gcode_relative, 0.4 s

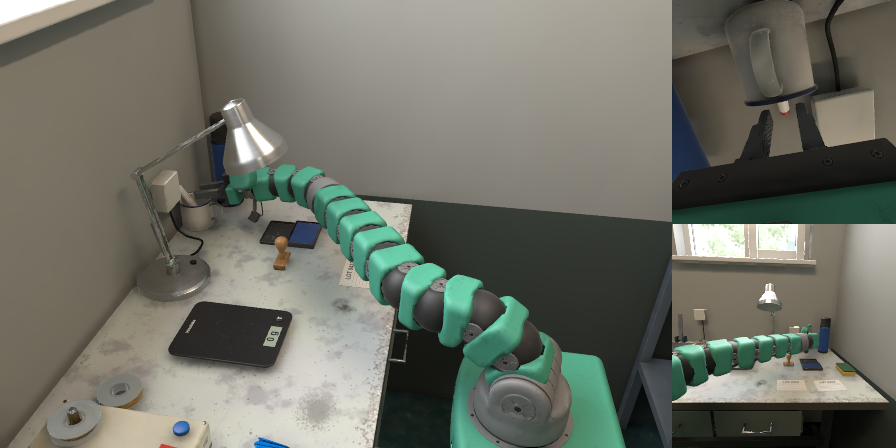R 821 -501 104, 98 0 -21, 0 100 0, 30. Camera 215 813 840, 16 -84 -51, -98 -18 0

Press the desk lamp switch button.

G91 G1 X-47.7 Y13.4 Z25.9 A0.3 B4.0 C6.4 S26.7
